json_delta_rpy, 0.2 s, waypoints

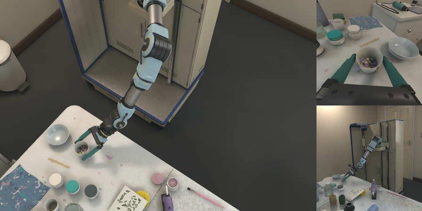R 279 -881 35, -38 -76 -53, -89 46 -1, 80. Camera 835 -1128 1400, -25 42 -87, 83 56 3

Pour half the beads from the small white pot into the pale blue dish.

{"arm": {"position": {"x": -0.3, "y": -0.2, "z": 0.5}, "rotation": {"roll": 0.0, "pitch": 0.0, "yaw": 0.1}, "grip": 0.88}}
